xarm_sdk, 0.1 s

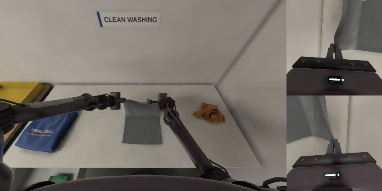R 603 -121 1023, 66 0 -75, 75 0 66, 3. L 612 137 1023, 59 -42 -68, -76 0 -66, 5. Base. Head 0 50. Camera 137 1 1646, 64 0 -77, 0 -100 0
right.set_servo_cartesian([602.8, -120.6, 1023.2, 139.0, 0.0, 89.9])
right.set_gripper_position(26)
left.set_servo_cartesian([612.3, 137.2, 1022.9, -136.2, -18.7, -107.1])
left.set_gripper_position(42)
base.move(0.0, 0.0, 0.0)
head.move(-0.1, 50.0)

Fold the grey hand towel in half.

right.set_servo_cartesian([578.9, -120.7, 1013.1, 139.8, 0.0, 89.9])
right.set_gripper_position(40)
left.set_servo_cartesian([588.0, 137.7, 1012.7, -136.9, -18.9, -106.9])
left.set_gripper_position(55)
base.move(0.1, 0.0, 0.0)
